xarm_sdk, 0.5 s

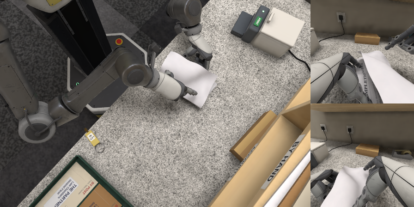R 507 33 99, -1 53 -85, 100 -2 -2, 74, tips 9 -11 133, 17 112 134, 7 47 80, -11 43 71. L 498 120 15, 13 -60 -79, -97 -25 4, 69, tips 9 7 133, 17 -108 136, 7 -47 78, -11 -43 70. Camera 623 -233 953, -15 17 -97, 75 66 -1
right.set_servo_cartesian([506.6, 32.8, 99.2, -178.5, -31.7, 88.0])
right.set_gripper_position(608)
right.move_thumb(8.7, -10.6, 132.8)
right.move_index(16.5, 112.2, 134.1)
right.move_middle(6.8, 47.3, 80.0)
right.move_ring(-10.6, 43.4, 71.2)
left.set_servo_cartesian([498.5, 119.9, 15.1, 177.4, -37.9, -73.9])
left.set_gripper_position(562)
left.move_thumb(9.2, 7.3, 133.4)
left.move_index(16.7, -107.8, 135.7)
left.move_middle(6.7, -46.9, 78.1)
left.move_ring(-10.8, -43.2, 69.7)

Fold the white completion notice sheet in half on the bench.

right.set_servo_cartesian([505.9, 36.6, 97.2, -178.6, -31.1, 88.1])
right.move_thumb(8.4, -10.7, 133.1)
right.move_index(16.5, 112.5, 134.8)
right.move_middle(6.8, 47.3, 80.1)
right.move_ring(-10.5, 43.4, 71.3)
left.set_servo_cartesian([498.5, 120.7, 12.7, 177.4, -37.7, -73.9])
left.set_gripper_position(543)
left.move_thumb(9.1, 5.4, 133.8)
left.move_index(16.6, -107.1, 135.6)
left.move_middle(6.7, -46.9, 78.2)
left.move_ring(-10.8, -43.2, 69.8)
